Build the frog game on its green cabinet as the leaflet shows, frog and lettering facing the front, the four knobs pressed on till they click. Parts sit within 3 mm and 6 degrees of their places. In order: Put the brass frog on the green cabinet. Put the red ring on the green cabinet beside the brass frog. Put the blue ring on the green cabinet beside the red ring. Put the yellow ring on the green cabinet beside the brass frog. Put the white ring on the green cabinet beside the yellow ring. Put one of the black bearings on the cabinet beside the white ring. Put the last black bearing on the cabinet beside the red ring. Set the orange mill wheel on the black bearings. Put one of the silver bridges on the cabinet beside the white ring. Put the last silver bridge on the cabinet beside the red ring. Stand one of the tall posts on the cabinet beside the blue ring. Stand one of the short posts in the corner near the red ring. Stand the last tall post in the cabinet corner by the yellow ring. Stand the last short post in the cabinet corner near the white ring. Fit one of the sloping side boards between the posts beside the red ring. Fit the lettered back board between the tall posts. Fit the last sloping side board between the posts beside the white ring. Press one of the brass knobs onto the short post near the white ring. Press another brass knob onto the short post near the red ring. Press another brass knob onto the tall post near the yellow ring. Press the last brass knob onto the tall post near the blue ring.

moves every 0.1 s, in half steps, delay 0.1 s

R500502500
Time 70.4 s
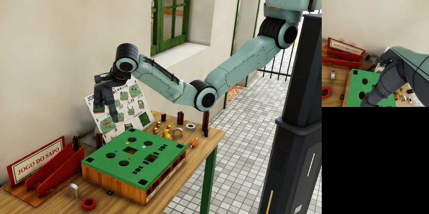C525 R455622502500600500443500582115t519487648i527625649m505626650r484626645e542609513

E490495
E465483
E434468
E411457
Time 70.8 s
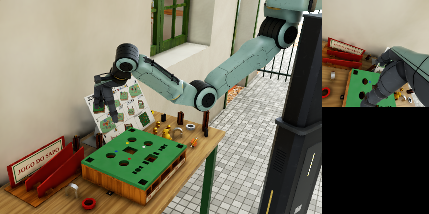C525 R455622502500600500443500582115t519487648i527625649m505626650r484626645e542609513

E407455
E425463
hold
hold
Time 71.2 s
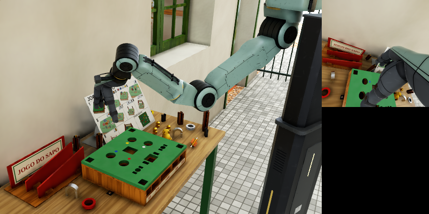C525 R455622502500600500443500582115t519487648i527625649m505626650r484626645e542609513

hold
hold
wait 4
Ri501500500r500494501
Ri502500500m501500500r500468498
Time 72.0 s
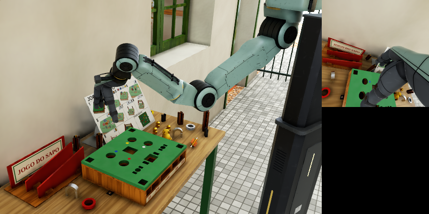C525 R455622502500600500443500582115t519487648i527625649m505626650r484626645e542609513

Ri503500500m502500500r501430472
Rm503500500r503431442
Rr505460441
Rr504489464
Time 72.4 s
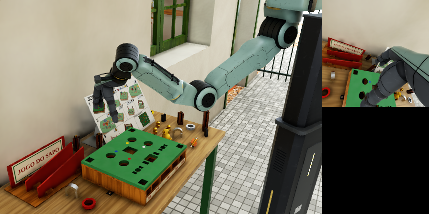C525 R455622502500600500443500582115t519487648i530625649m507626650r484558620e542609513

Rr500498489
Rr500499494
R500500500502498506500
R499500496505496521500
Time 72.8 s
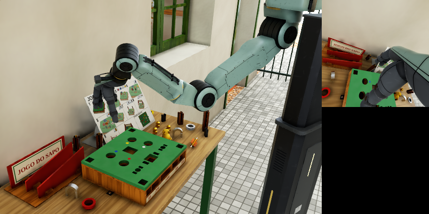C525 R455622502500600500443500582115t519487647i530625649m508626650r487548583e542609513

R500500493505496528500
R499500496503496518500
hold
hold
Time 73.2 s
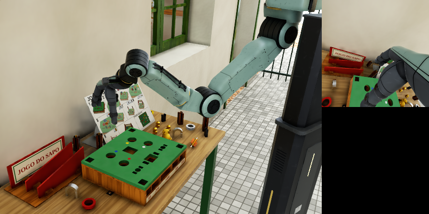C525 R454621501485599503441489580115t519487647i530625649m508626650r487548580e547616513

hold
hold
R503502500
R503504500
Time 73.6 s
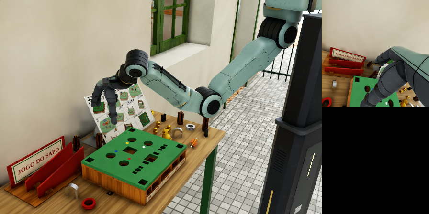C525 R454621501485599503441489580115t519487647i530625649m508626650r487548580e547616513

hold
hold
hold
hold
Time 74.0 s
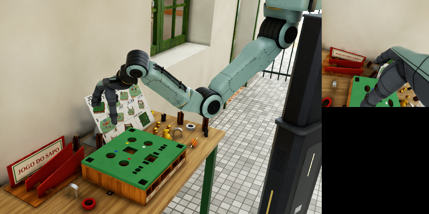C525 R454622501485599503441489580115t519487647i530625649m508626650r487548580e547616513

R513502518500496500500t500503501i500495501m500497500
R526502540500490500500t500506501i500491501m500494500
R538502561500486500500t500509501i500489500m500491500
R548502576498482501500t500510501i500491500m500489500
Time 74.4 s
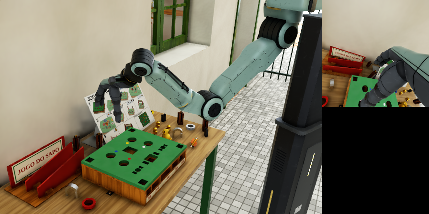C525 R458622507485599502437489577109t520491649i530618650m508622650r487548580e549620516

R554502584498480501500t500505500i500497500m500495500
R558502589500478503500t500504500i500497500m500495500
R560504592502478506500t500503500m500497500
R565504599503476508500t500503500
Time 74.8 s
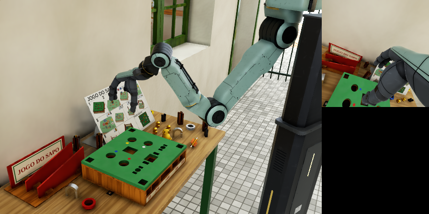C525 R470621525482598498425488566094t520499649i530611650m508613650r487548580e558633528

R568502604503474508500t500499500m500499500
R570502607505474507500t500501500i500499500m500499500
R567504607506476505500t500513501i500494501m500493500r500500498
R563504600508478504500t500502500i501501500m500499500r500501500
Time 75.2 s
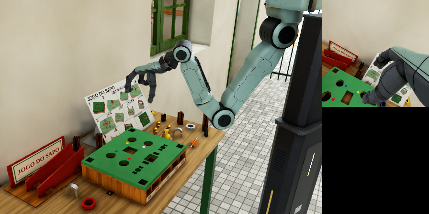C525 R485621549476597497415481549091t520501649i530609650m508611650r487548580e570645544

R560506592510478500500r500500501
R556512587509478496500r500500501
R554520584508480494500i500501500
R551532584507480493500
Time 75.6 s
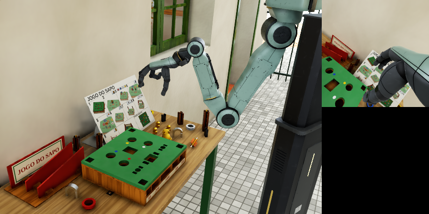C525 R497623567476597499409478534088t520503649i531610650m508610650r487548580e581650557

R550550582508478490500
R546570575506476488500
R540590567505476487500
R535606556504474485500
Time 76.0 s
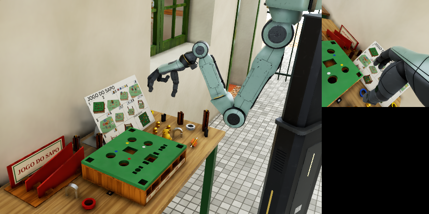C525 R509636587484599500402484513089t520502649i531610650m508610650r487548580e593653565

R525616543503474483500
R517622532501474484500
R511626522501474487500
R508620514500476490500
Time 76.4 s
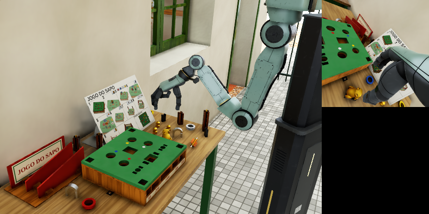C525 R515658595494600499400494495089t520502649i531610650m508610650r487548580e604656564

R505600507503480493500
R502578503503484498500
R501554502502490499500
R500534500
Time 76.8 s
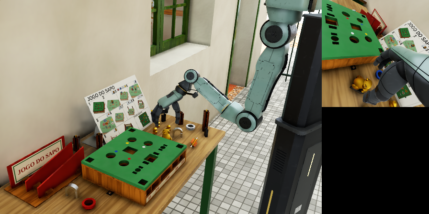C525 R516682597500600500402500478089t520502649i531610650m508610650r487548580e609657561

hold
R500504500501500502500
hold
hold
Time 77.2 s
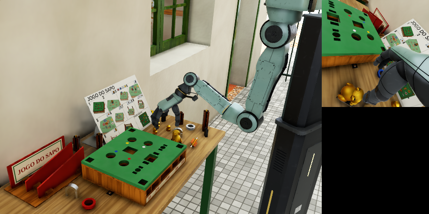C525 R516684597500600500403500477089t520502649i531610650m508610650r487548580e609657561

hold
hold
R519500496
R543500492500502500500
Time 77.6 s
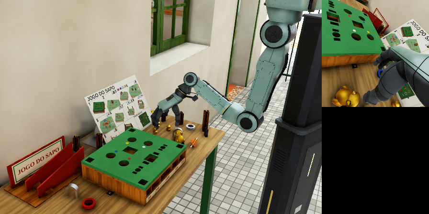C525 R516684597500600500403500477089t520502649i531610650m508610650r487548580e610657561

R558500489500506500500
R564502487499506498500
R552502490499504498500
R534504493
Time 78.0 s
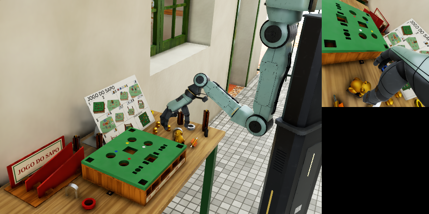C525 R529684594500600500402500481089t520502649i531610650m508610650r487548580e618657554

R515504497
hold
R500502500
hold
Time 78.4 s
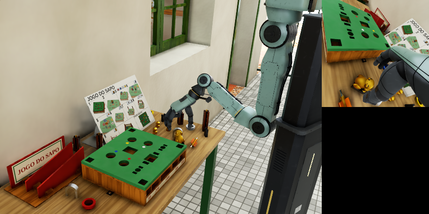C525 R532684594500600500402500481089t520502649i531610650m508610650r487548580e621657551

R500504500i500499500m500498500
R500516500500502500500t500504500i500496500m500495500
R500530500t500507500i500492500m500491500
R502544499t500511500i500490500m500490500
R503552500t500510500i500489500m500489500
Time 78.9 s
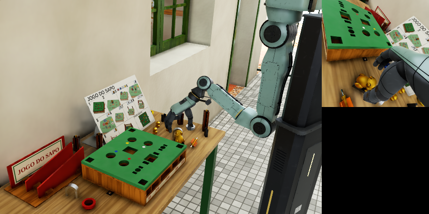C525 R532688594500600500402500482078t520507649i531605650m508604650r487548580e622657551

R501556502t500510500i500490500m500495500
R500556500t500502500i500495500m500495500
R500548500t500502500i500497500m500497500
R500538500t500502500
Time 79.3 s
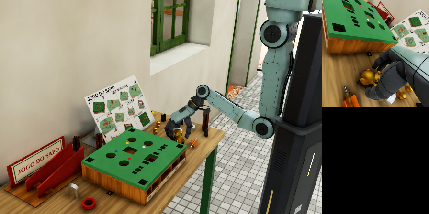C525 R533700594501600499402500482060t520516649i531594650m508595650r487548580e625657549

R500528500t500503500
R500518500t500503500i500497500m500498500
R500510500t500510499i499494499m500494499r500500497
Rt500501500i500500499m501500500r499500500
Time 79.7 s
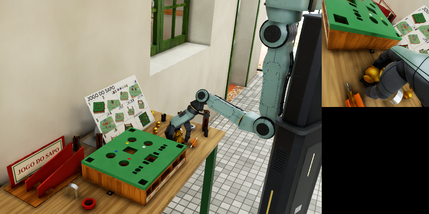C525 R533705594500600499402500482055t520519649i531592650m508593650r487548580e625657548

Ri500502500m500502500r500500501
hold
hold
hold
Rt500504500i500497500m500496500
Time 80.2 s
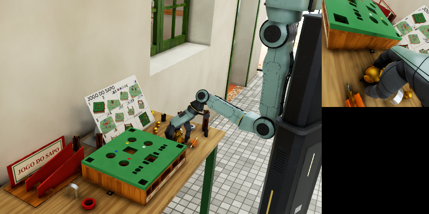C525 R533705594500600500402500482055t520519649i531593650m508593650r487548580e625657548

Rt500508500i500493500m500493500
Rt500511500i500490500m500490500
Rt500505500i500495500m500495500
Rt500499500i500495500m500495500
R500502500t501513497i499494499m500494498r500500498
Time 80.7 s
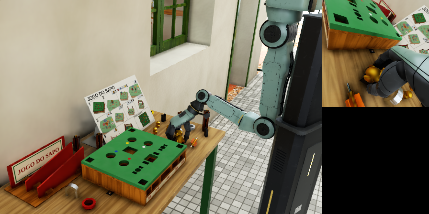C525 R533705594500600500402500482042t520525649i531585650m508585650r487548580e625657548

Rt502528492i499487497m500488496r500500496
Rt504540487i498483495m499484494
Rm499484494r500500496
Rt504539487i498481495m499482494r500500497
Rr500500497
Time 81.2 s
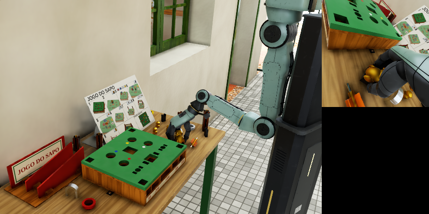C525 R533705594500600500402500482038t520528649i531584650m508584650r487548576e625657548

Rr500500497
Rt503537488r500501497
Rt503535488i498483495m499484494r500501497
Rt503534489r500501497
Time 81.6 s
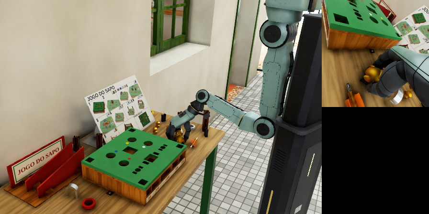C525 R533705594500600500402500482038t520527649i531584650m508584650r487549572e625657548

R498500501t503533490i498484496m499485495r500501497
Rt503532490
Rr500501498
hold
hold
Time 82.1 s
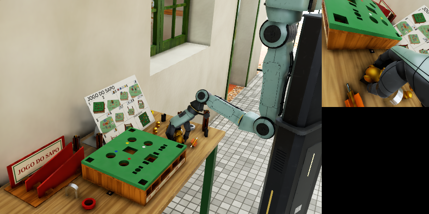C525 R533705594500600500402500482038t520527649i531584650m508584650r487551568e625657548

R499478498500504500500t503531491i499484496r500501500
R498454497500508500500
R494430492500518500500
R486414483502530499500i498485496m500486495
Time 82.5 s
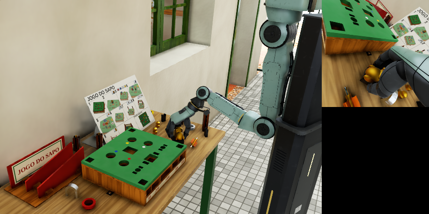C525 R532699594500600500401500487038t520527649i531584650m508584650r487552567e626657548

R471412469500536500500
R459422455500536500500
R452440448500536500500
R448458444498534501500
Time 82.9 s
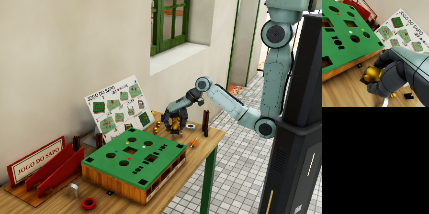C525 R525680586501600501401500514038t520528649i531584650m508585650r487552567e626657549

R448470444498530501500
R447476442498530501500
R444484437498532501500
R441490436498532501500
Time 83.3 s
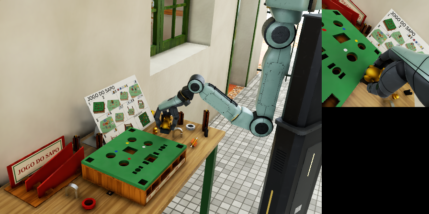C525 R513674573500600500407500538038t520528649i531584650m508585650r487552567e619658553

R435494431498534501500
R429496423498538501500
R424498416498540501500
R419498413498542501500
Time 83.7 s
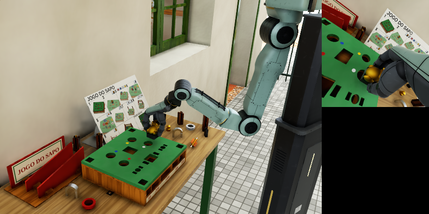C525 R498673557500600500421500562038t520528649i531584650m508585650r487552567e603656552

R420498414498542501500
R427498420498540501500
R433498425498538501500
R438498433498534501500
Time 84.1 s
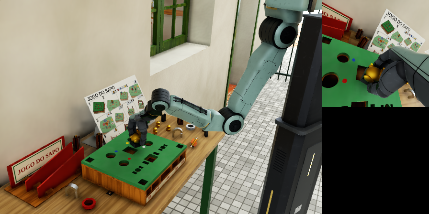C525 R481673538500600500445500584038t520528649i531584650m508585650r487552567e581649542

R444498437498530501500
R447498442498528501500
R449498445498528501500
R458498454498524501500
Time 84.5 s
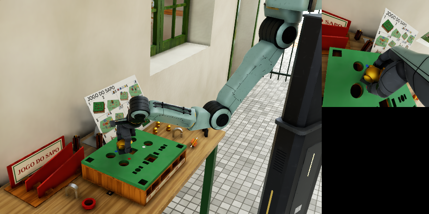C525 R468673524500600499467500594038t520528649i531584650m508585650r487552567e563637531

R470496467498516501500
R483498483498510501500
R494498492
hold
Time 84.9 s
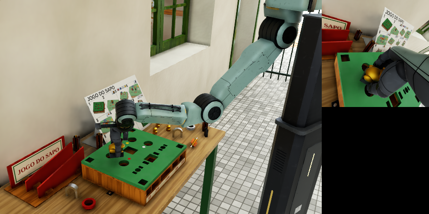C525 R462673518499600499478501598038t520528649i531584650m508585650r487552567e552627524

hold
hold
B500500499
B500500494
B500500486
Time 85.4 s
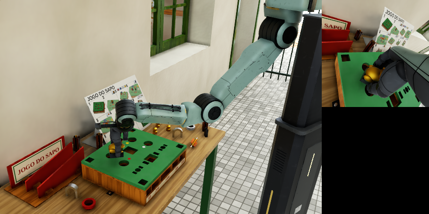C525 R462673518499600499478501598038t520527649i531584650m508585650r487552567e552627524

B500500477
R501498504 B500500470
B500500464
B500500458
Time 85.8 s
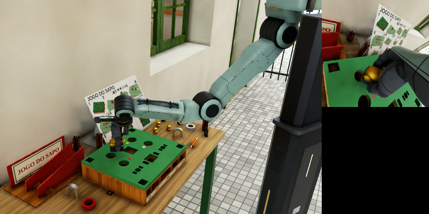C525 R461673529499600499484501599038t520528649i531584650m508585650r487552567e552627529

B500500452
B500500447
R500500503 B500500443
R500500503501502499500 B500500439
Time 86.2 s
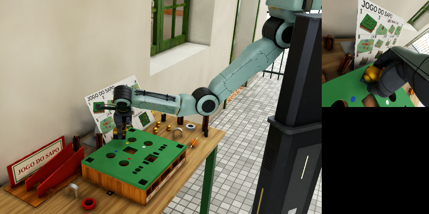C525 R462673557499600499501501600038t520527649i531584650m508585650r487552567e551627541

R502498501 B500500436
R501498498500500500500 B500500435
R503498499 B500500434
B500500434
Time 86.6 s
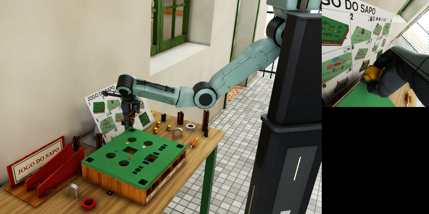C525 R470673591500600500521501598038t520528649i531584650m508585650r487552567e553626556

B500500435
B500500437
B500500440
B500500443
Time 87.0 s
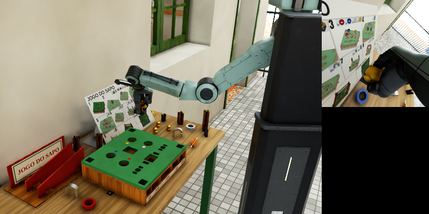C525 R484673622499600500540501592038t520528649i531584650m508585650r487552567e559626571

B500500448
B500500453
R498500498 B500500459
B500500465
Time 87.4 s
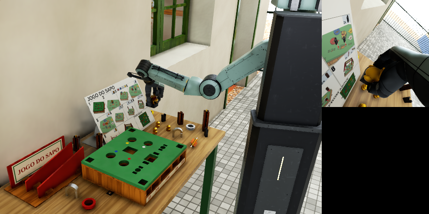C525 R499673644499600500554501584038t520528649i531584650m508585650r487552567e565626583

B500500472
B500500480
B500500487
R498498498
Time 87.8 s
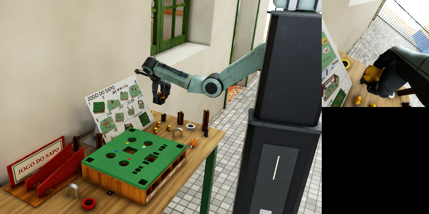C525 R508673653499600500560501580038t520528649i531584650m508585650r487552567e569626588

B496500500
B490500502
B482500503
B473500505
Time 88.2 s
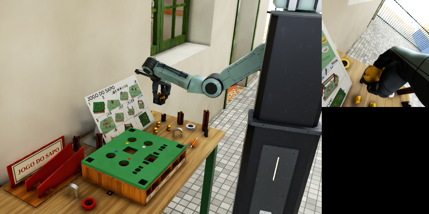C525 R507673651499600499561501580038t520528649i531584650m508585650r487552567e569626587

B466500506
B460500507
B454500507
B449500508
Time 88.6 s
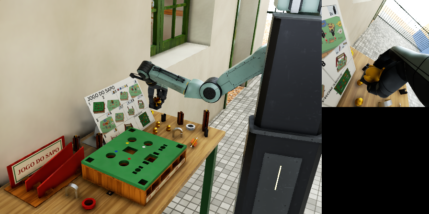C525 R501673633499600500559501581038t520528649i531584650m508585650r487552567e565626572

B445499509
B442499510
B440499508
B439500508
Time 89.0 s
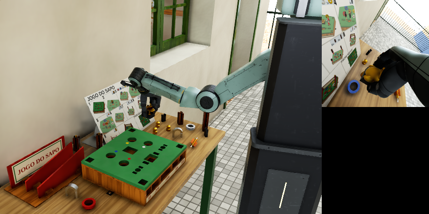C525 R492673605499600500557501582038t520528649i531584650m508585650r487552567e558626547

B439500508
B440499510
B442499510
B446500507
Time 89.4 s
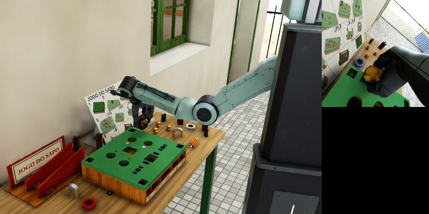C525 R483673575499600500554501584038t520527649i531584650m508585650r487552567e551626518

B450500506
Rt503530491m499485494 B455500508
B461500507
B468500505
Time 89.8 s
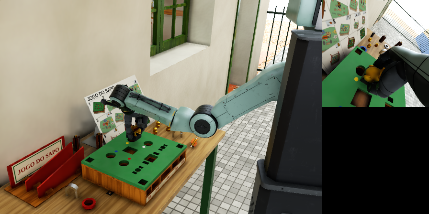C525 R477673551499600500553500585038t520527649i531584650m508584650r487552567e546626495

B475500504
Rt503532490i499484495m499484494 B482500503
B490500502
hold
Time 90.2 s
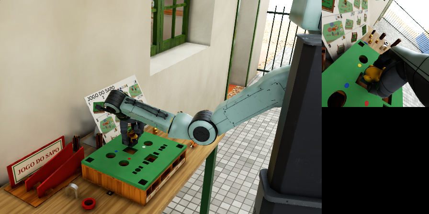C525 R474673539499600500552500586038t520527649i531584650m508584650r487552567e543626482

Rt503534490i498483496
Rt503535489i498482496m500483494
Rt503536489
Rt503535489i498482495
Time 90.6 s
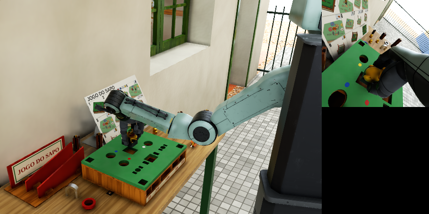C525 R474673539499600500552501586038t520527649i531584650m508584650r487552567e543626481

Rt503533490i498483495m499484494
Rt503532490i498484495
Rt503531491i498485496m499485494
hold
